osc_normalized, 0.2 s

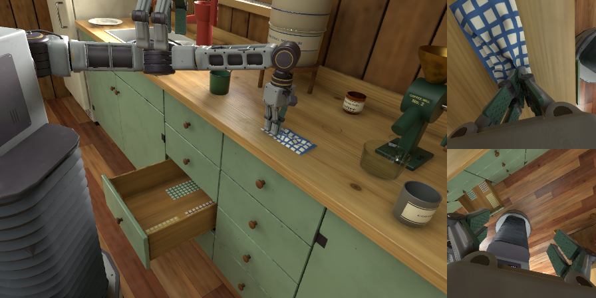R 508 12 1223, 0 0 -100, 0 -100 0, 112. L 758 350 900, 0 1 -100, -70 -72 0, 2. Camera 680 -538 1366, -7 84 -54, 99 13 8

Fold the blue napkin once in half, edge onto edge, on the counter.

[0.000, 0.000, 0.000, 0.000, 0.000, 0.000, -1.00, -0.065, -0.059, 0.003, 0.000, 0.000, 0.000, 0.90]
